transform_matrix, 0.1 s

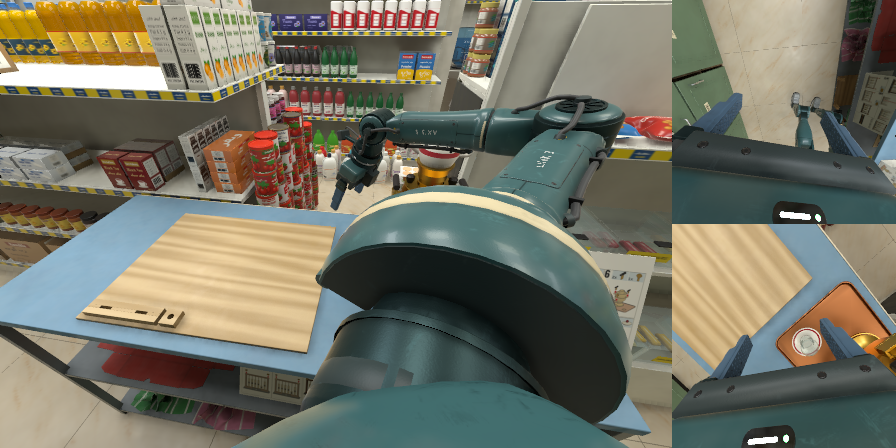R 305 -606 1033, 34 -8 -94, -20 -98 1, 95. L 452 369 1133, 0 0 -100, 0 -100 0, 110. Base. Head -63 38. Camera 69 -77 1391, 36 -70 -62, -89 -46 0
right matrix: 0.920 -0.200 0.337 0.305 -0.185 -0.980 -0.078 -0.606 0.346 0.010 -0.938 1.033; gripper: 0.095
left matrix: 1.000 0.001 0.000 0.452 0.001 -1.000 0.001 0.369 0.000 -0.001 -1.000 1.133; gripper: 0.110
base: 0.000 0.000 0.000
head: -1.098 0.663

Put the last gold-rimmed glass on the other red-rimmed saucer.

right matrix: 0.919 -0.202 0.338 0.326 -0.186 -0.979 -0.078 -0.598 0.347 0.009 -0.938 1.055; gripper: 0.110
left matrix: 1.000 0.001 0.000 0.452 0.001 -1.000 0.000 0.370 0.000 0.000 -1.000 1.133
head: -1.096 0.663
